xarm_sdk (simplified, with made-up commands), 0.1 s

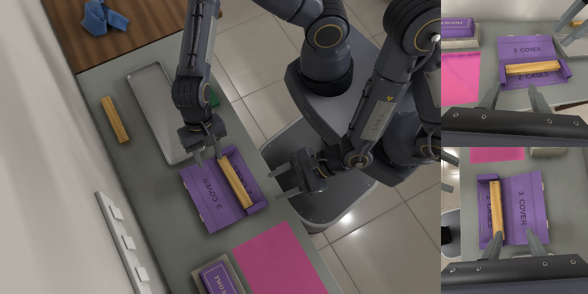R 502 -136 91, 12 40 -91, 98 -20 4, 44. L 405 28 73, 70 -30 -64, -40 -92 0, 52. Base. Camera 678 135 1021, -22 -28 -93, -78 62 0
right.set_servo_cartesian([501.6, -135.8, 91.1, 177.3, -24.7, 79.7])
right.set_gripper_position(343)
left.set_servo_cartesian([405.0, 28.3, 73.3, -179.9, -50.0, -23.3])
left.set_gripper_position(405)
base.move(0.0, 0.0, 0.0)

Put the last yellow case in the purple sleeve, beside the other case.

right.set_servo_cartesian([522.2, -184.3, 91.1, 175.9, -24.6, 80.4])
left.set_servo_cartesian([405.1, 28.2, 73.0, -180.0, -50.0, -23.3])
base.move(0.0, 0.1, 0.0)
